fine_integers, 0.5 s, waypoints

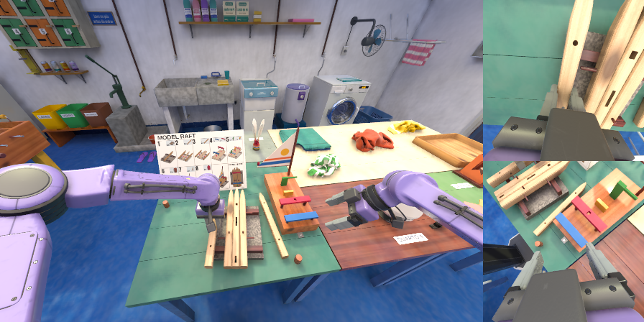R 424 -311 184, 22 49 -84, 91 -42 0, 85. L 469 90 71, 1 0 -100, -3 -100 0, 25. Base. Head -2 39. Camera 136 -4 654, 77 -3 -64, -4 -100 0
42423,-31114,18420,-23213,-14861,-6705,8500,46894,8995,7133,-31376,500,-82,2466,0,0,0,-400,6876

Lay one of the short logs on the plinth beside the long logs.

42388,-31089,18515,-23181,-14918,-6685,8500,46880,8603,6695,-31380,536,-89,70,1,0,4,-400,6876
